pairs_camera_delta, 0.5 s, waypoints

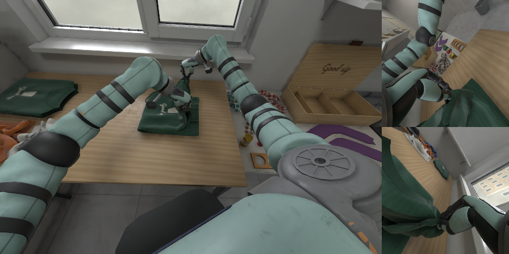R -27 -258 653, -17 43 88, -96 -27 -6, 0, tips 12 31 104, 18 39 104, 3 40 106. L -32 -70 518, -5 45 89, -99 6 -9, 0, tips 13 -35 105, 18 -46 105, 3 -43 106. Base. Head -26 49. Camera 1383, 4 -59 -81

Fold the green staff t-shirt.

R: position x=+31 y=+52 z=+69 rotation rx=-1.8 ry=-5.1 rz=+1.3 thumb thumb_x=+6 thumb_y=+39 thumb_z=-23 index index_x=-4 index_y=-24 index_z=-16 middle middle_x=+2 middle_y=-15 middle_z=-10 | L: position x=+30 y=+52 z=+67 rotation rx=-1.6 ry=-2.1 rz=+3.1 grip=+1 thumb thumb_x=+5 thumb_y=-41 thumb_z=-26 index index_x=-2 index_y=+24 index_z=-13 middle middle_x=+1 middle_y=+14 middle_z=-8 | base forward=+0 left=+0 turn_left=+0.0
